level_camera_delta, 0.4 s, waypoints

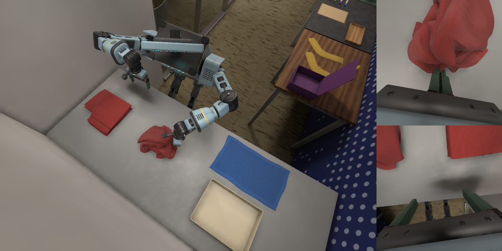R -274 891 714, 0 100 0, -89 0 45, 110. L -49 1049 376, -21 98 0, 2 0 100, 3. Base. Camera 1907, 3 90 43, 100 -4 0

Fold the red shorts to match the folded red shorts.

R500500500 L500440500499492513497
